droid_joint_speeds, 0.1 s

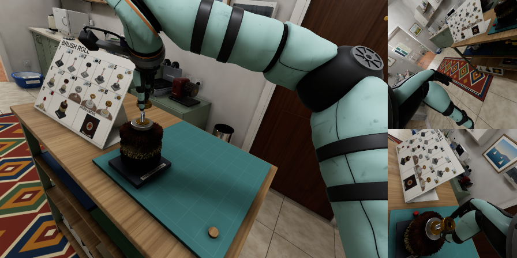R joints 143 60 -98 86 -126 110 -134, 621 -178 1076, -1 0 -100, 85 -52 -1, 16, tips 13 19 105, 13 58 106, 5 38 53. L joints 13 102 68 127 161 -135 102, 344 319 1099, 0 0 -100, -100 0 0, 81, tips 13 10 103, 18 -89 104, 3 -90 105. Torso joints 113. Base. Head -33 14. Camera 244 -50 1238, 70 -53 -48, -52 -84 17

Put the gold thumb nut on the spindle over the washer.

[-0.01, -0.02, 0.00, -0.03, -0.01, -0.02, 0.00, 0.98, 0.000, 0.000, 0.000, 0.000, 0.000, 0.000, 0.000, 0.000, 0.000, 0.00, 0.00, 0.00, 0.00, -0.01, 0.00, 0.00, 0.00, 0.000, 0.000, 0.000, 0.000, 0.000, 0.000, 0.000, 0.000, 0.000, 0.000, 0.000, 0.000, 0.00, 0.00, 0.00]
